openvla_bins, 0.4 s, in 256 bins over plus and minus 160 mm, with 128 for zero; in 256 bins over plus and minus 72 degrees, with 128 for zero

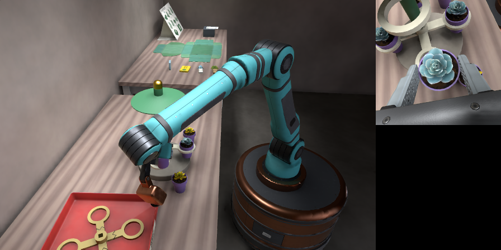R -91 92 884, 14 18 97, 98 7 -16, 57. Base. Camera 747, -1 -83 -56

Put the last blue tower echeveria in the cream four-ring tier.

118 125 144 139 118 121 126 128 128 128
